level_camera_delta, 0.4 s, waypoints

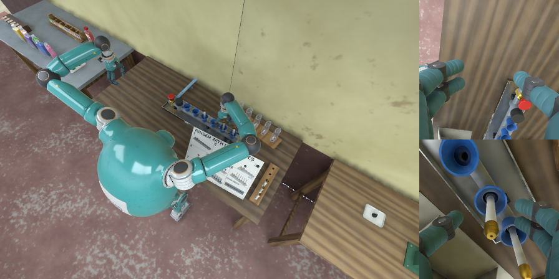R 116 1074 708, 0 100 0, 91 0 42, 59, tips 0 -39 145, 12 37 147, -12 38 147. L -516 905 908, 0 100 0, 37 0 93, 56, tips 0 37 145, 12 -36 147, -12 -36 147. Base. Camera 1219, 2 88 48, 100 -3 0

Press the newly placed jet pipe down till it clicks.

R501517500500500500502t500499500i500501500m500501500 L500500500500500500501t500500500i500500500m500500500
